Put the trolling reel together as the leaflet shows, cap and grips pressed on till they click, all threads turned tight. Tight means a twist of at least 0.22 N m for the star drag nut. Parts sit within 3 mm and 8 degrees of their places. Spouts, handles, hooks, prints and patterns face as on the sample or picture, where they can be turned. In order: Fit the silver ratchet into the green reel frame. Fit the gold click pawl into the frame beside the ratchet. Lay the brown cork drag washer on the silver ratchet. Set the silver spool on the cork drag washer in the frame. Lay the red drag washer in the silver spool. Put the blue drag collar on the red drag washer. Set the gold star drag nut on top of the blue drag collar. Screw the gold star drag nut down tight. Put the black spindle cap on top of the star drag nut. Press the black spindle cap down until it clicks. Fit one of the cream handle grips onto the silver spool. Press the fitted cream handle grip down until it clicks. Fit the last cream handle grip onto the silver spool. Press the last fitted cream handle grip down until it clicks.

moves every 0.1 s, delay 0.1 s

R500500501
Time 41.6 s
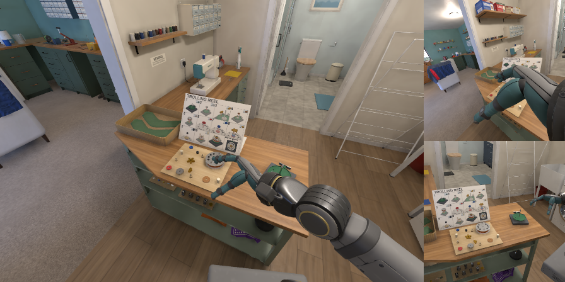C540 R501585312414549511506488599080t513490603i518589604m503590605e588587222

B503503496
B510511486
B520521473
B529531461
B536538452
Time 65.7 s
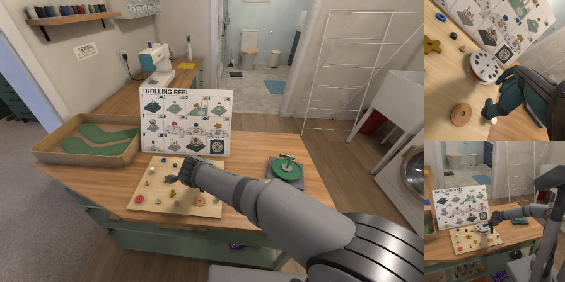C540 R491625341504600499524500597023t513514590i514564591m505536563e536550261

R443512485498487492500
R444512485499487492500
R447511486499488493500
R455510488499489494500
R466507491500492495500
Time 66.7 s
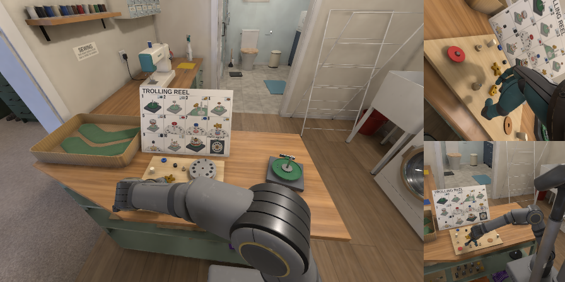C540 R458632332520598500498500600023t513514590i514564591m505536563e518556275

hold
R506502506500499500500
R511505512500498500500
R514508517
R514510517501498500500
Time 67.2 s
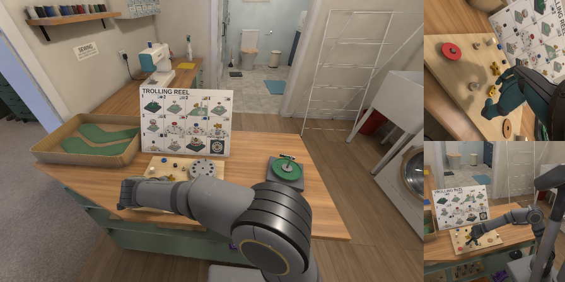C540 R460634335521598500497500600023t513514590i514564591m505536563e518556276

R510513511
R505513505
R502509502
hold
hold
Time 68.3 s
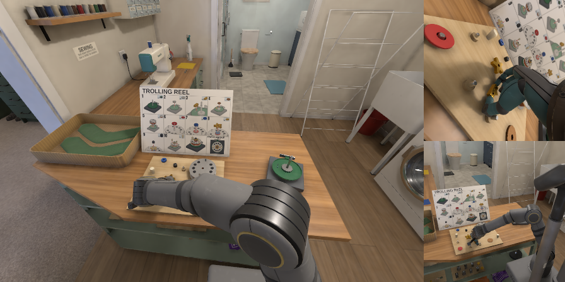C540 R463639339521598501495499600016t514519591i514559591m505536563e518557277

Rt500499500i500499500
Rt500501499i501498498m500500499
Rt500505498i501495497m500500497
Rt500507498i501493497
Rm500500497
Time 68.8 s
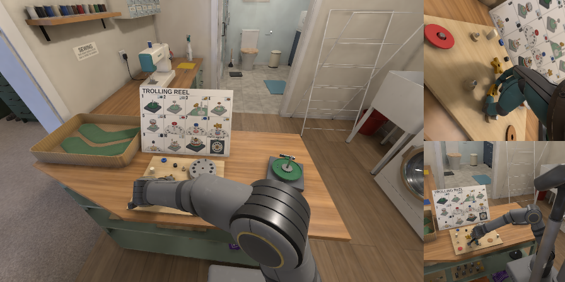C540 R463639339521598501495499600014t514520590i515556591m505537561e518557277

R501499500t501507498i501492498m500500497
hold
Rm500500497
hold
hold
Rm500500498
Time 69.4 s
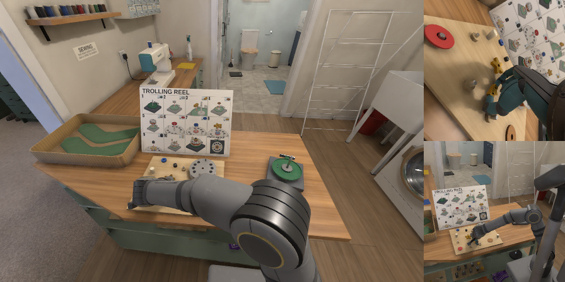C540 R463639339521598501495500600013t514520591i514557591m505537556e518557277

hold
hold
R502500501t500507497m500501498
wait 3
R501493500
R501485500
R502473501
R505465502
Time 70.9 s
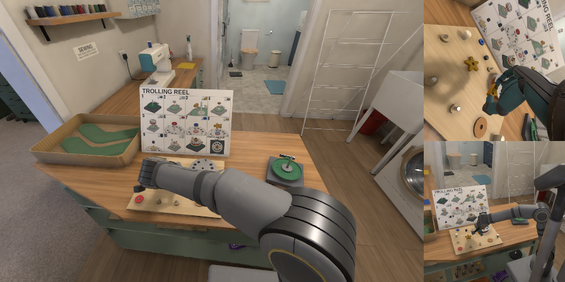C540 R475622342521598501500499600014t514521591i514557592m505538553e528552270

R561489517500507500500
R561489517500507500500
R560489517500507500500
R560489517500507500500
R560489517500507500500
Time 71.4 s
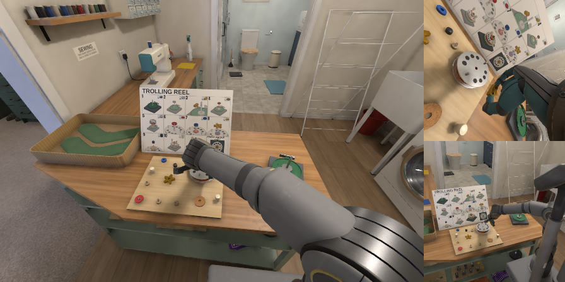C540 R499617349520598498509500600014t514521591i514557592m505538553e536550262

R561489517500507500500
R561490517500507499500
R560489517500507499500
R560490517500507499500
R560491517500507500500
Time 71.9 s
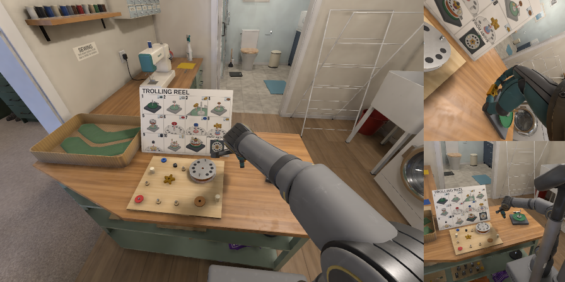C540 R530612357520598496521500598014t514521591i514557592m505538553e540549260

R561492517500507500500
R561494517500507500500
R559499516500507500500
R550511514500505500500
R538523510500504500500
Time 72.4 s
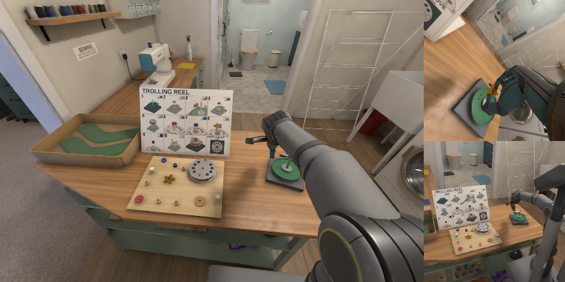C540 R555609364519598493531501595014t514521591i514557592m505538553e541550265

R522535506
R509541503
R502539501
R500531500
R500518499
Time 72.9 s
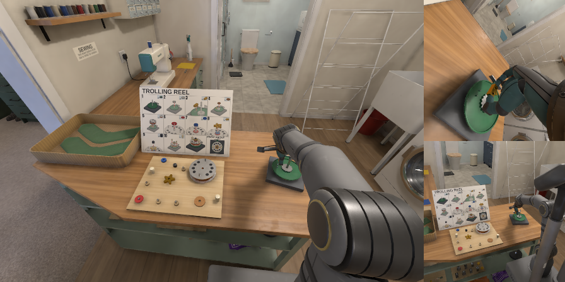C540 R568624368519598492536501593014t514521591i514557592m505538553e541551273

hold
hold
hold
R500500501
R500502501
R500504501
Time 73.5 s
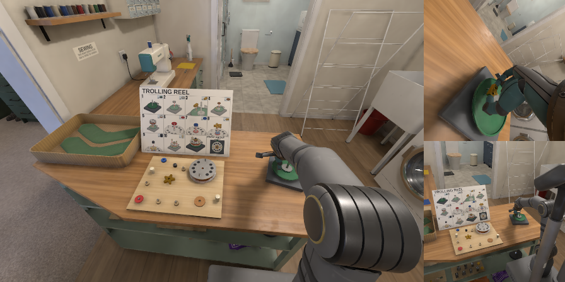C540 R568629367519598492536501593014t514521591i514557592m505538553e541552274

R501504501
R501504501
R501503500
R500503500
R500503500
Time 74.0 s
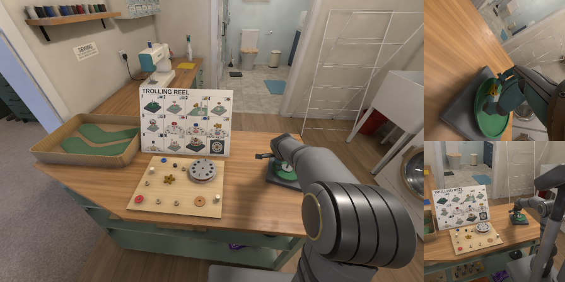C540 R568631368519598492536501593014t514521591i514557592m505538553e541552275

R500505500500501500500
R500500500500500500500
hold
hold
hold
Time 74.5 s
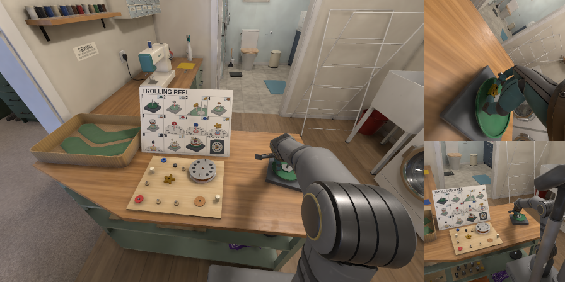C540 R568631368519598492536500593014t514521591i514557592m505538553e541552275

hold
hold
R501496500500501500500
R501494500
R501494500
hold
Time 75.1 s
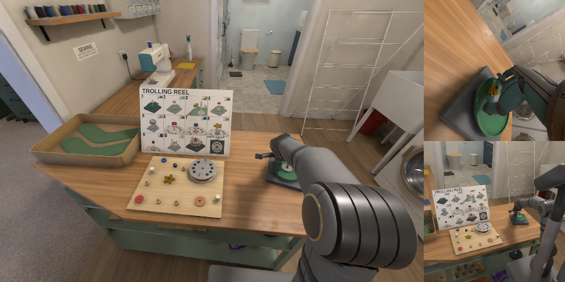C540 R568630367519598492536501593014t514521591i514557592m505538553e541552275

hold
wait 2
R500502500500499500500
R500504500
R500504500
R500503500
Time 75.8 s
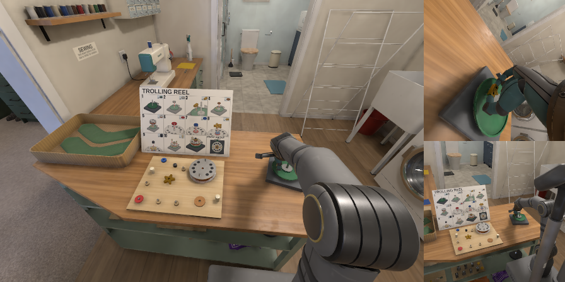C540 R568630367519598492536500593014t514521591i514557592m505538553e541552275

R500503500
R501503500
R501504500
R501504500
R500499500
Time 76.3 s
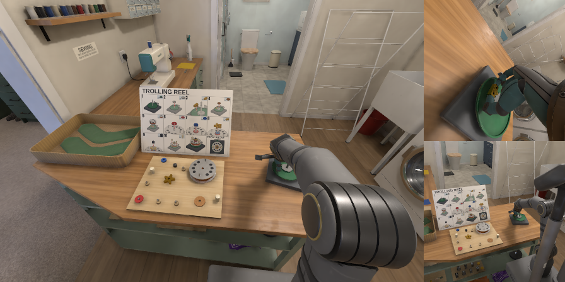C540 R568631367519598492536500593014t514521591i514557592m505538553e541552275

hold
hold
R501500501
hold
hold
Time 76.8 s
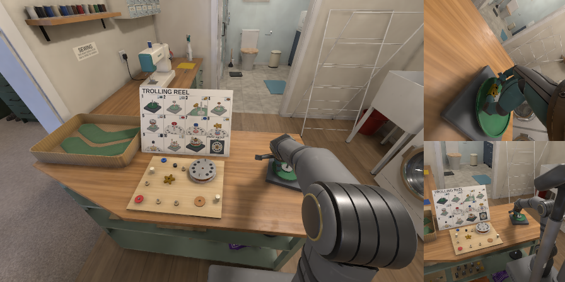C540 R568631367519598492536500593014t514521591i514557592m505538553e541552275

R500497500
R500494500
R500494500
hold
hold
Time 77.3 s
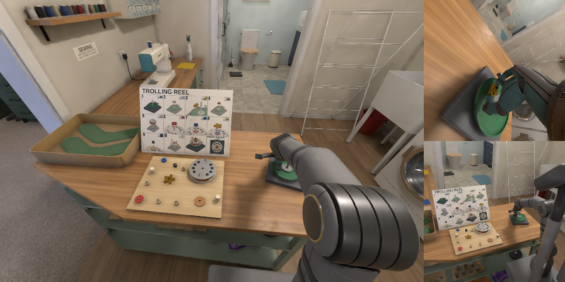C540 R568630367519598492536500593014t514521591i514557592m505538553e541552275

hold
R501500501500500499500
R501501501500499496500
R500501501499498493500
R500502500499498493500
R500503500499499495500
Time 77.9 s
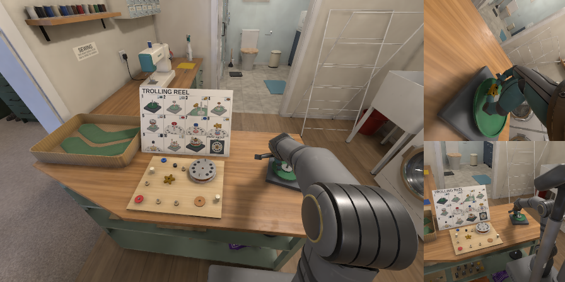C540 R568630368523597492535499594014t514521591i514557592m505538553e540552275

R501503500
R501504500
R501504500
R500504500
R500499500
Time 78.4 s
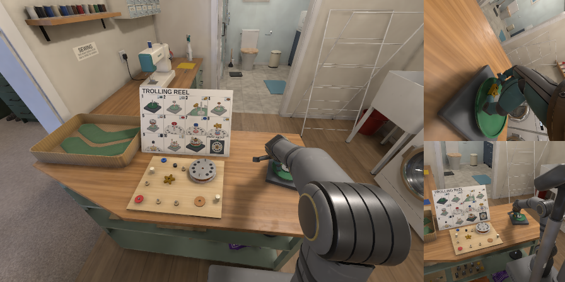C540 R568631368528596492534498594014t514521590i514557592m505538553e540552276

hold
hold
hold
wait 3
R501501500
R501502500
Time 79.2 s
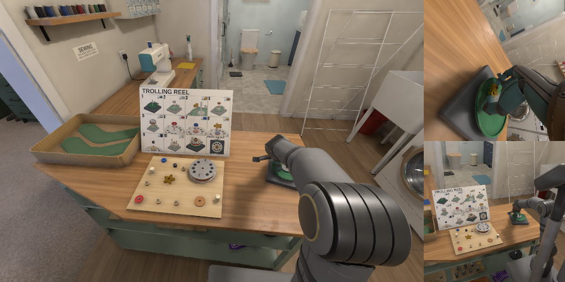C540 R568631367528596492534498594014t514521591i514557592m505538553e540552275

hold
R500502501
hold
hold
R501500500
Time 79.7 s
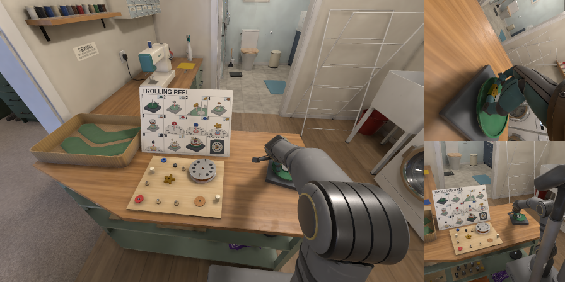C540 R568632367528596492534499594014t514521591i514557592m505538553e540552276

hold
R501501501t501506498i502491496
R501502501
hold
R501502500
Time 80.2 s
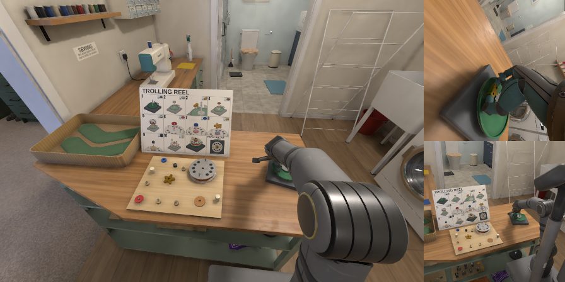C540 R568632368528596492534498594014t515520591i515556591m505538553e540552276

hold
R500502500
hold
hold
hold
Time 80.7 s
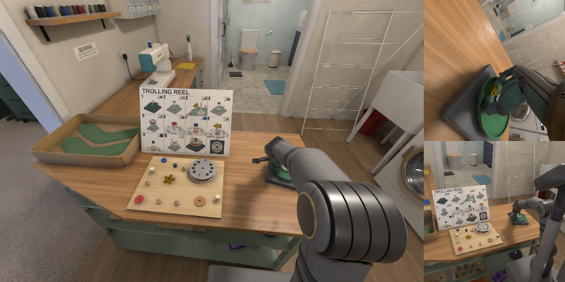C540 R568633367528596492534498594014t514520591i515556591m505538553e540552276

hold
R501500500
hold
R500499500
R499498500
R499499500
R500500500
R500502501
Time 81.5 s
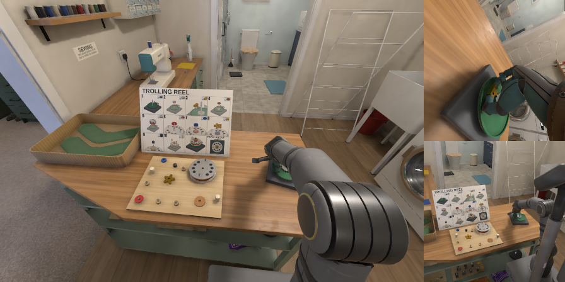C540 R568632367528596492534499594014t515520591i515556591m505538553e540552276

hold
R500502500
R501502501
R500501501
R501500502
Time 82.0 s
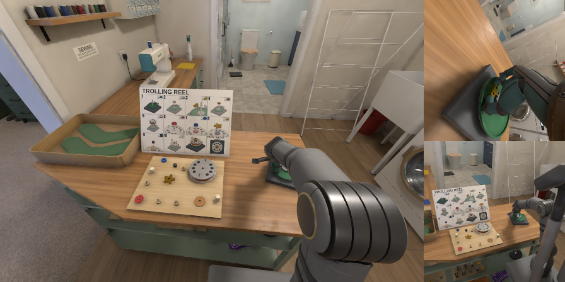C540 R568633367528596492534498594014t515520591i515556591m505538553e540552276

hold
R501499502
R502498501
R503499501
R500500500
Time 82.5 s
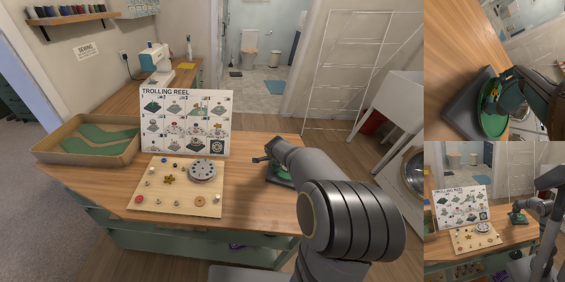C540 R568633368528596492534499594014t515520591i515556591m505538553e540552276

R499502500
hold
R500502500
R500503500
R501503500
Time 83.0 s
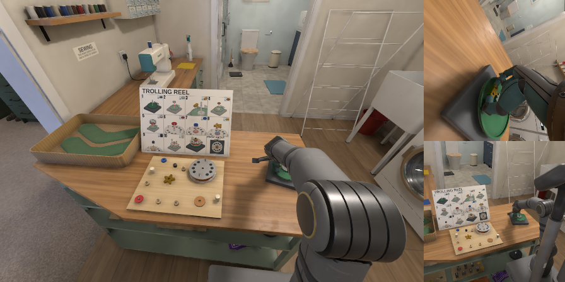C540 R568633368528596492534498594014t515520591i515556591m505538553e540552276

R502501499
hold
R503500499
R502499498
R501499497
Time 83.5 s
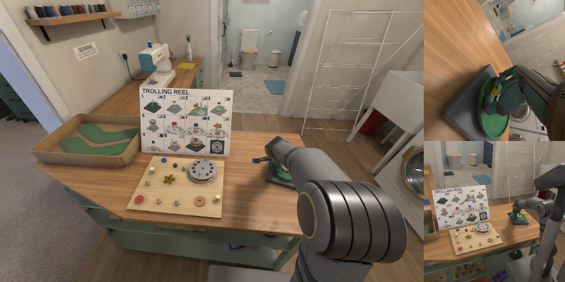C540 R568633367527596492534498594014t515520591i515556591m505538553e540552276

hold
R500498500
hold
R500500501
R500502500
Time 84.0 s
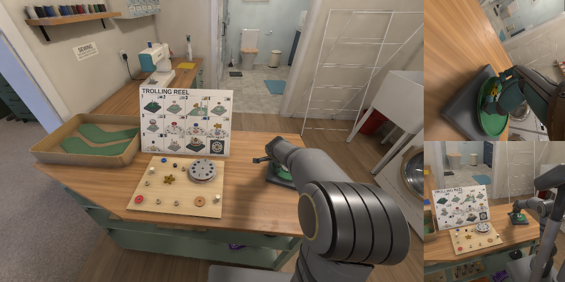C540 R568632367528596492534499594014t515521591i515557592m505538553e540552276

R501502500
R501502500
hold
R500502500
R499501499
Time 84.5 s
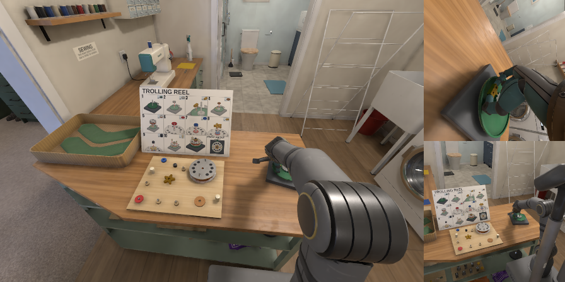C540 R568633367528596492534498594014t515521591i515557591m505538553e540552276

R498500500
hold
R500500500
R501501500
hold
